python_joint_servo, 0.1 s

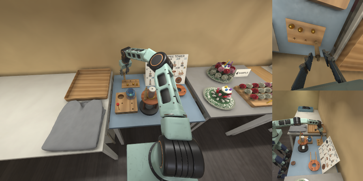R joints 7 74 51 53 -55 52 8, 764 191 131, 30 16 -94, -46 89 0, 42. Torso joints 350. Base. Camera -3 129 762, 64 -5 -76, -8 -100 0
arm.servo_j([0.129, 1.290, 0.896, 0.927, -0.960, 0.904, 0.138])
arm.gripper.move(0.042)
torso.move(0.350)
base.move(0.000, 0.000, 0.000)

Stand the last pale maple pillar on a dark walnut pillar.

arm.servo_j([0.128, 1.293, 0.892, 0.929, -0.962, 0.898, 0.140])
